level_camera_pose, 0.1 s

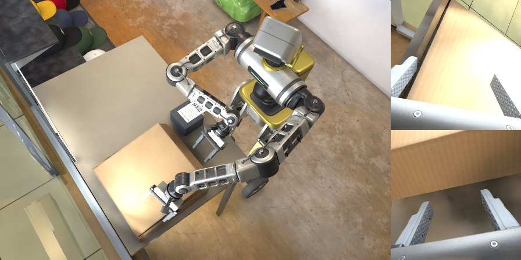R 94 1313 597, -55 72 -43, -61 0 79, 70. L -89 1296 349, -50 84 -21, -73 -29 62, 106. Base. Camera 1403, 5 88 47, 100 -5 0
R523828399445572457439500579070 L478824337450584479427471562106 B500500500

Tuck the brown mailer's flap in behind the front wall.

R522831398444570456439500579070 L478826337449584480427471562106
